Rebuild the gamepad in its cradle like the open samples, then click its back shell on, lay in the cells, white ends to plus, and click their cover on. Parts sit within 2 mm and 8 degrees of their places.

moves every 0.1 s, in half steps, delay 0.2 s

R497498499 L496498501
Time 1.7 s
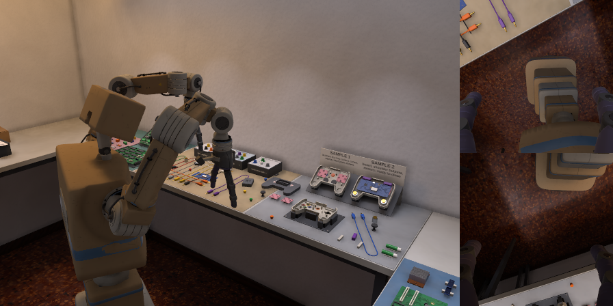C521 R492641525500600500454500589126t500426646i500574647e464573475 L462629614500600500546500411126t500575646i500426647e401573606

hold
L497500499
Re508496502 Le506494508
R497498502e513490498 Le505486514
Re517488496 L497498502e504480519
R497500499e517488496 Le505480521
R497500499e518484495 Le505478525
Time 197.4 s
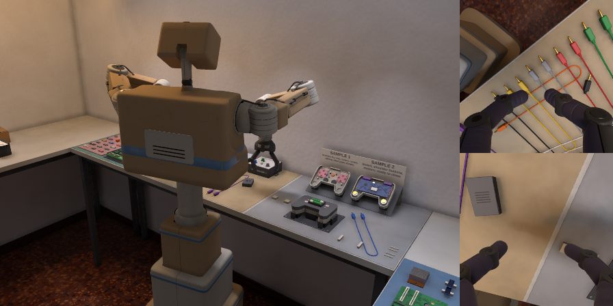C521 R534677656500600499594500466067t500457646i500541647e569583620 L421667691500600500472500596018t500518646i500483646e372577687

R447554560503490501500
R467558537503494501500
R485552517502496499500
R498536504
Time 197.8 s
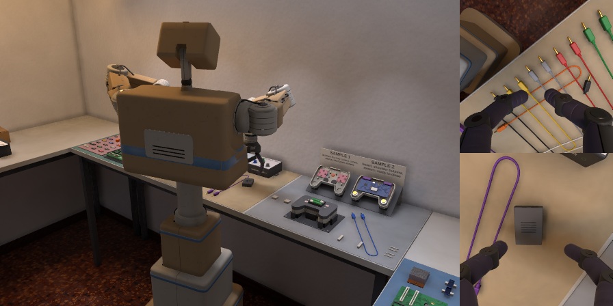C521 R520686671500600499596500473067t500457646i500541647e549590631 L420667691500600500472500596018t500518646i500483646e372577687

hold
R502502496503500501500
hold
hold
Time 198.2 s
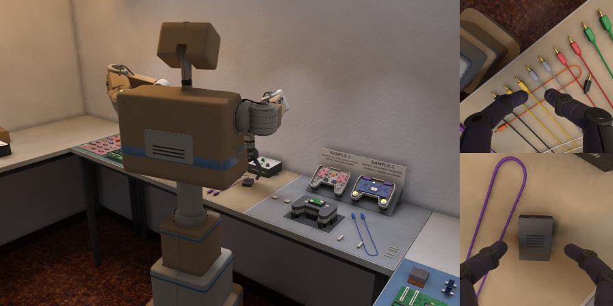C521 R519692673500600500597499474067t500457646i500541647e543595632 L421667691500600500472500596018t500518646i500483646e372577687

R499510498t500504500i500495500
R498520501
R498524501t500505500i500495500
R502518499t500505500i500495500
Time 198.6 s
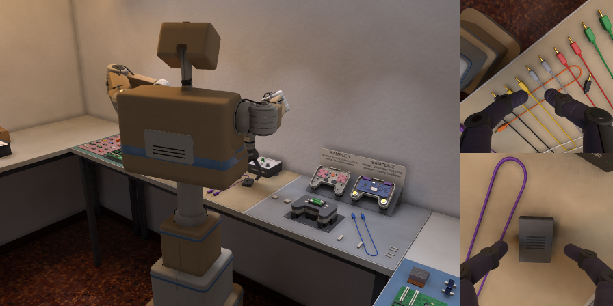C521 R519694673500600500597500474063t500459646i500539647e543596632 L421667691500600500472500596018t500518646i500483646e372577687

R502510496t500505500i500495500
Rt500505500i500495500
R501498497t500506500i500495500
Rt500506500i500495500
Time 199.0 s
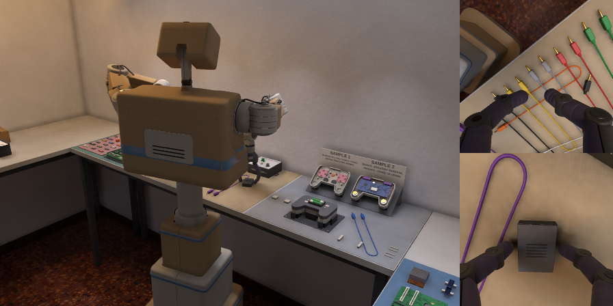C521 R519697674500600500597500474052t500465647i500534647e542599633 L421667691500600500472500596018t500518646i500483646e372577687

Rt500506500i500495500
Rt500506500i500495500
Rt500503499i500497499
Rt500505498i500492498
hold
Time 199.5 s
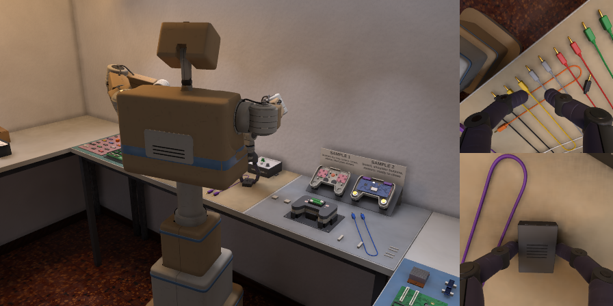C521 R519697674500600500597500474041t500472647i500529647e541599633 L421667691500600500472500596018t500518646i500483646e372577687

Ri500492498
R501498494t500505499
R503498493
hold
R502496496
